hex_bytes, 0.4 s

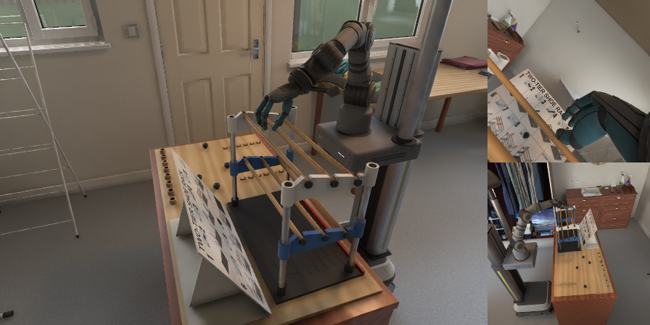R 59 320 704, -30 94 -15, -86 -33 -39, 15, tips 13 26 104, 18 54 104, 2 53 102. Base. Camera 704, -1 51 86, 100 2 0

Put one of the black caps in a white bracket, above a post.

3BC69774D8847EF848B5E7FF7E680D81C81D80B827834824800800800
